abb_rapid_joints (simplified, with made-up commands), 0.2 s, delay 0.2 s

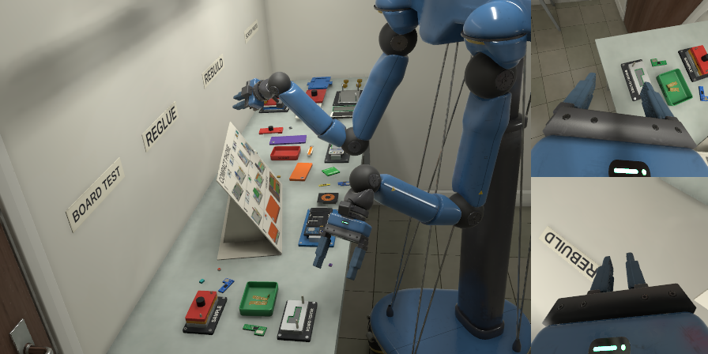R joints 25 17 123 -29 -80 -31, 531 -544 289, 49 -76 -42, 34 62 -71, 26. L joints -2 2 125 -25 -88 -151, 533 296 141, 58 41 -71, 58 -82 0, 80. Torso joints 635. Base. Camera 899 1255 937, -21 -86 -46, -95 29 -12
T_ROB_R: MoveAbsJ [25.0,17.4,122.6,-29.2,-80.2,-31.4], v10, fine, tool0;
T_ROB_R: g_MoveTo 25.6;
T_ROB_L: MoveAbsJ [-1.8,1.8,125.1,-25.2,-88.5,-151.0], v10, fine, tool0;
T_ROB_L: g_MoveTo 80.1;
Set_torso [634.9];
Set_base [0.0,0.0,0.0];

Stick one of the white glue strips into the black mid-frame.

T_ROB_R: MoveAbsJ [29.9,27.3,101.7,-36.2,-85.0,-59.5], v500, fine, tool0;
Set_base [0.0,-0.1,0.0];
